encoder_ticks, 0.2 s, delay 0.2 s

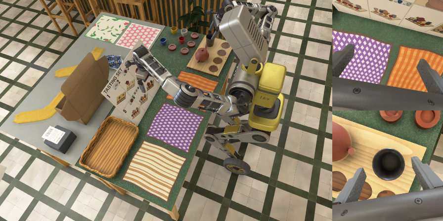R joints 129 95 -107 126 99 -88 5, 353 -348 111, 33 18 -93, 48 -88 0, 80. L joints 131 29 -122 64 125 -98 27, 520 238 220, 0 0 -100, 0 -100 0, 110. Torso joints 237. Base. Camera 34 868 1186, 29 -44 -85, -91 -40 -10
3517,3126,836,3486,3175,1051,2107,80,3535,2380,664,2774,3470,934,2357,110,237,0,0,2048

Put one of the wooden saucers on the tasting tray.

3488,3013,828,3352,3196,1036,2044,77,3536,2380,664,2775,3470,935,2358,110,237,0,0,2048
